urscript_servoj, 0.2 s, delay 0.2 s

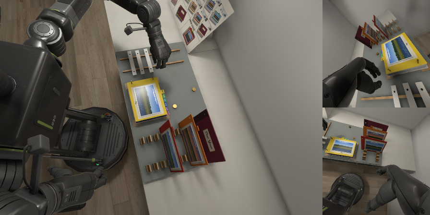R joints 131 64 -72 130 127 -102 84, 251 -189 1104, -42 22 -88, 90 -1 -44, 96, tips 15 -12 123, 23 106 124, 6 106 125, -10 40 66, -22 39 60. L joints 83 80 -69 115 102 -62 -20, 431 294 918, 0 0 -100, -61 80 0, 13, tips 15 -33 124, 24 -61 125, 7 -61 126, -10 -40 66, -21 -39 60. Torso joints 214. Base. Camera 426 -155 1592, 6 33 -94, 99 8 9
servoj([2.2927, 1.1169, -1.2583, 2.2757, 2.2145, -1.7738, 1.4602]) # right
rq_move(0) # right
set_thumb([0.015, -0.012, 0.123]) # right
set_index([0.023, 0.106, 0.124]) # right
set_middle([0.006, 0.106, 0.125]) # right
set_ring([-0.010, 0.040, 0.066]) # right
set_little([-0.022, 0.039, 0.060]) # right
servoj([1.4449, 1.3884, -1.2113, 2.0085, 1.7867, -1.0802, -0.3482]) # left
rq_move(221) # left
set_thumb([0.015, -0.033, 0.124]) # left
set_index([0.024, -0.061, 0.125]) # left
set_middle([0.007, -0.061, 0.126]) # left
set_ring([-0.010, -0.040, 0.066]) # left
set_little([-0.021, -0.039, 0.060]) # left
set_torso([0.214])
set_base([0.000, 0.000, 0.0000])

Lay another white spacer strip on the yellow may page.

servoj([2.2907, 1.1174, -1.2594, 2.2772, 2.2127, -1.7724, 1.4599]) # right
set_middle([0.005, 0.106, 0.125]) # right
set_ring([-0.010, 0.040, 0.067]) # right
set_little([-0.021, 0.038, 0.060]) # right
servoj([1.4880, 1.3839, -1.2630, 1.9210, 2.0035, -1.1931, -0.7622]) # left
rq_move(220) # left
set_base([0.000, 0.000, -0.0001])
